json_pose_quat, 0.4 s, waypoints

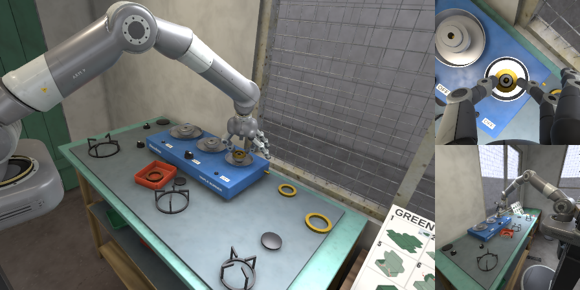R 791 -61 1004, 25 22 -94, 69 -72 1, 37, tips 0 -32 176, 30 111 168, 0 29 177, -30 112 167. Base. Camera 125 -688 1515, 57 66 -48, 77 -63 5
{"arm": {"position": [0.791, -0.061, 1.004], "rotation": [0.057, -0.914, -0.368, -0.161], "gripper": 0.037, "thumb": [0.000, -0.032, 0.176], "index": [0.030, 0.111, 0.168], "middle": [0.000, 0.029, 0.177], "ring": [-0.030, 0.112, 0.167]}, "base": [0.000, 0.000, 0.000]}

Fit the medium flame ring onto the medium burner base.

{"arm": {"position": [0.792, -0.063, 1.016], "gripper": 0.060, "thumb": [0.000, -0.043, 0.176], "index": [0.030, 0.125, 0.157], "middle": [0.000, 0.041, 0.178], "ring": [-0.030, 0.125, 0.157]}, "base": [0.001, 0.000, 0.000]}
